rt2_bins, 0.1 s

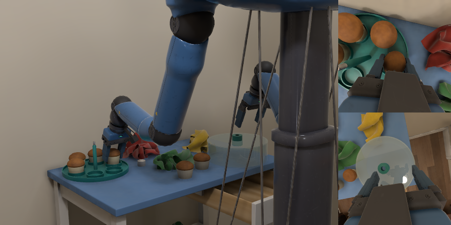R 417 -301 966, 39 0 -92, -1 -100 0, 94. L 653 177 863, 39 2 -92, 6 -100 1, 55. Base. Camera -984 1012 1401, 81 -55 -20, -56 -83 -3

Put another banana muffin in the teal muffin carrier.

0 128 128 128 128 128 128 0 128 128 127 128 128 128 111 128 128 128
